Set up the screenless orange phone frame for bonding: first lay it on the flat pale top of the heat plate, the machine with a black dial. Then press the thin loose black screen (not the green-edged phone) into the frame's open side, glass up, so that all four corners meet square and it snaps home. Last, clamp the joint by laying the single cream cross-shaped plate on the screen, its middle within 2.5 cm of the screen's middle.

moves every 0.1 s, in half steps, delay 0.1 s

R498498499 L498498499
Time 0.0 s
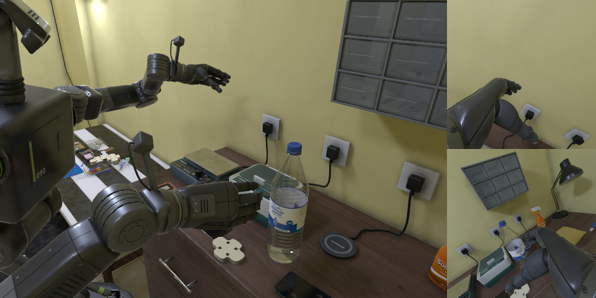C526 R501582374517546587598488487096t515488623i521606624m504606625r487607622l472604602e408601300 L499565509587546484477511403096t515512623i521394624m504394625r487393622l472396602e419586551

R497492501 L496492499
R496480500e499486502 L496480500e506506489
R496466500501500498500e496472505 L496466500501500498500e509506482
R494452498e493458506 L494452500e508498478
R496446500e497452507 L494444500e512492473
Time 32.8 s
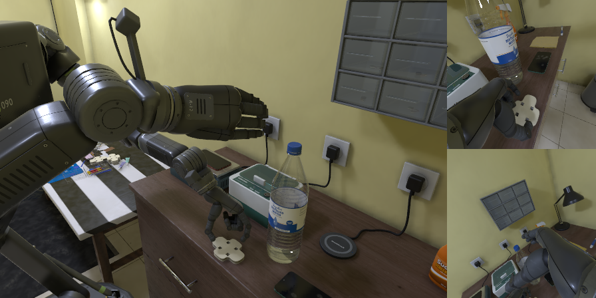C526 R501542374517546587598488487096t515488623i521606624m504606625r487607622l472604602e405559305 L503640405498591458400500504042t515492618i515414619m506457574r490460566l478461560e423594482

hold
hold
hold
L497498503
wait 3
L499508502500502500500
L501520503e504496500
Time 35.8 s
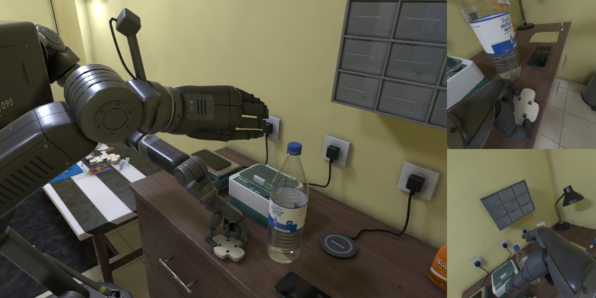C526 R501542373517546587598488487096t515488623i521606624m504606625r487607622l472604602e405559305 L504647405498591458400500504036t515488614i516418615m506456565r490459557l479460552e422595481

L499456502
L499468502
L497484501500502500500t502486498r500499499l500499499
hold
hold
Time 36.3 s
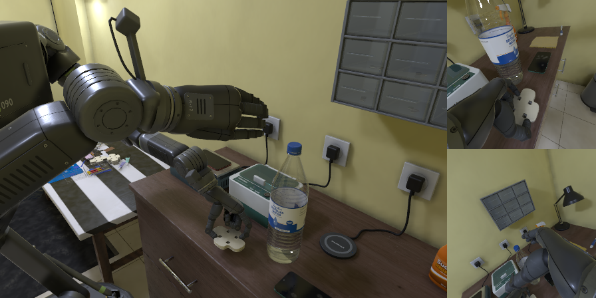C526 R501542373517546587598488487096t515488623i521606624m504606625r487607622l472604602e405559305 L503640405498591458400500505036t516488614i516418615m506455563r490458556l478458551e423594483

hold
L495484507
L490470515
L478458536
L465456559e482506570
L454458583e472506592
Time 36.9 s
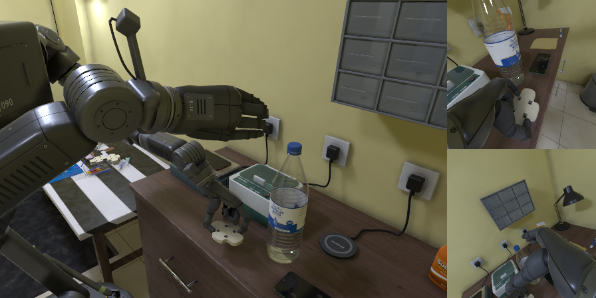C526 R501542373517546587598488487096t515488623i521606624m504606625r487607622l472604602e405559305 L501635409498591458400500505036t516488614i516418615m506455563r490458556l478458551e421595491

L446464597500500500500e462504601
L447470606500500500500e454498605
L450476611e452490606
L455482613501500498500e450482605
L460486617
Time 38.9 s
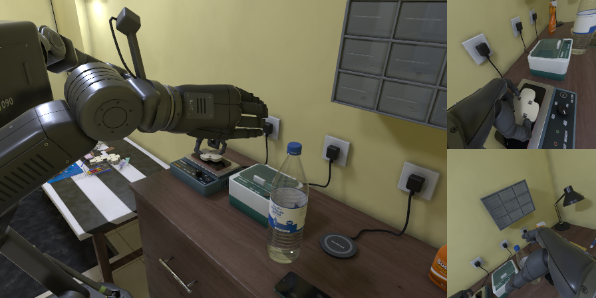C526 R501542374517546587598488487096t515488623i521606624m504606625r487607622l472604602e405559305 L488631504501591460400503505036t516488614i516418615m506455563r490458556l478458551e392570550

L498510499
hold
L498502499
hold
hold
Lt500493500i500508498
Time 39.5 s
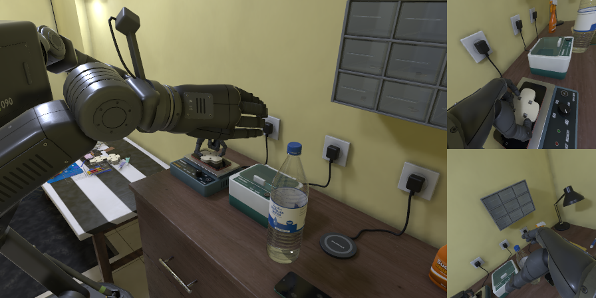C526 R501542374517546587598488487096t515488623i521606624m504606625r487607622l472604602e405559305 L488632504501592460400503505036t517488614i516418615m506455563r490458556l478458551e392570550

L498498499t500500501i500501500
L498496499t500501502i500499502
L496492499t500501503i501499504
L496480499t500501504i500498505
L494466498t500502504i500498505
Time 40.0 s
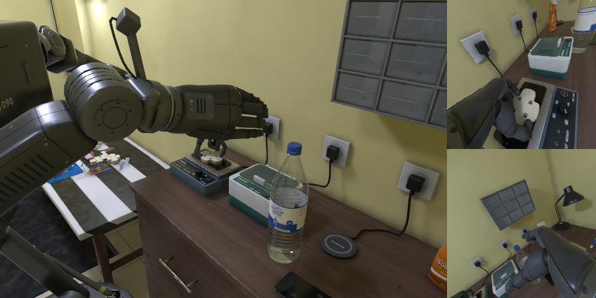C526 R501542374517546587598488487096t515488623i521606624m504606625r487607622l472604602e405559305 L488631504500592460400502505040t517490617i516416619m506455563r490458556l478458551e392570550

L484446496t500501504i500498504
L469434492t500503503m500501504r500502502l500501501e482448530
L447426488t499506505i500493504m500500506r500502506l501502505
L427426485t500509504i499491503m500500507l500502504
L410436483t501508503m500500506l500500505
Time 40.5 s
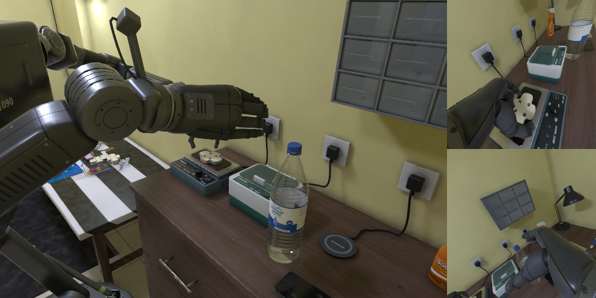C526 R501542374517546587598488487096t515488623i521606624m504606625r487607622l472604602e405559305 L481618503501592460400503505048t516495623i515409625m506456567r490460559l478460553e388561556

L405446481t501505501i500497500m500501505r500500502l500501504
L409460481t498502500m500501504r500500502l501501504
L419468482r500500502
L439480486r500500502
L457488490r500500502
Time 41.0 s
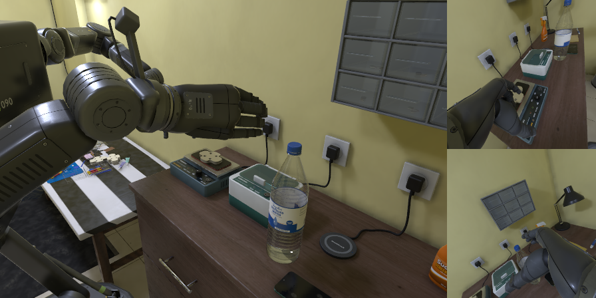C526 R500542374517546587598488487096t515488623i521606624m504606625r487607622l472604602e405559305 L460607499501592460400503505056t515502625i515404626m506457574r490460564l479461559e378535562

L477494493r500500502
hold
hold
hold
hold
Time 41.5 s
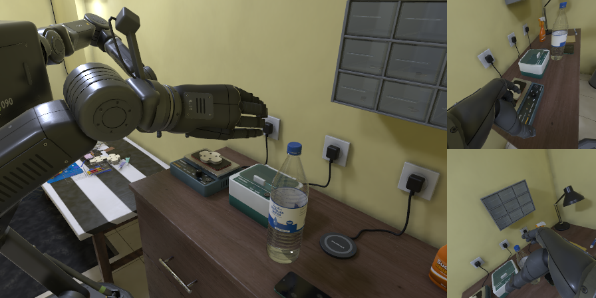C526 R501542374517546587598488487096t515488623i521606624m504606625r487607622l472604602e405559305 L456606498501592460400503505056t515502625i515404626m506457574r490460566l479461559e377528563

hold
hold
L501500498
hold
hold
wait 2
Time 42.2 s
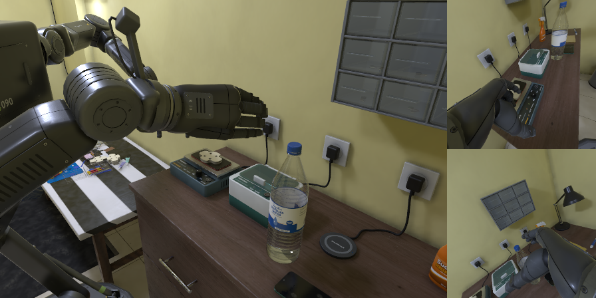C526 R501542374517546587598488487096t515488623i521606624m504606625r487607622l472604602e405559305 L457606498501592460400503505056t515502625i515404626m506457574r490460566l479461559e377528563

hold
hold
hold
hold
hold
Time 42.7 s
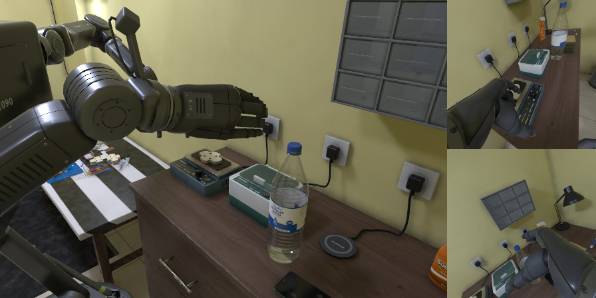C526 R501542374517546587598488487096t515488623i521606624m504606625r487607622l472604602e405559305 L457606498501592460400503505056t515502625i515404626m506457574r490460566l479461559e377528563

done
